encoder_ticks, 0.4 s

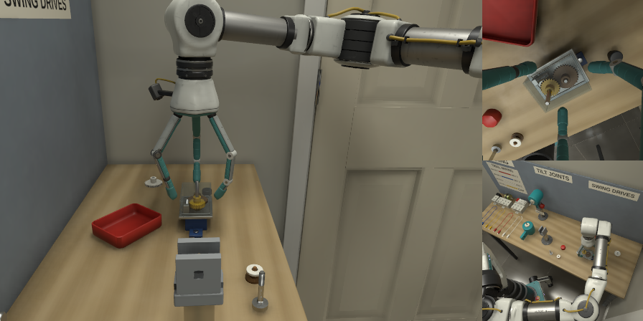R joints 95 26 -85 82 -92 95 -13, 581 -31 70, 0 0 -100, -35 -94 0, 77, tips 0 -45 199, 39 22 200, -39 23 199. Torso joints 287. Base. Camera 174 432 361, 52 -78 -36, -82 -56 3
3126,2342,1082,2982,1007,3128,1897,77,0,-45,199,39,22,200,-39,23,199,287,0,0,2048

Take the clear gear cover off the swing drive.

3120,2344,1080,2983,1003,3122,1896,74,0,-42,199,37,21,200,-37,22,199,287,0,0,2048
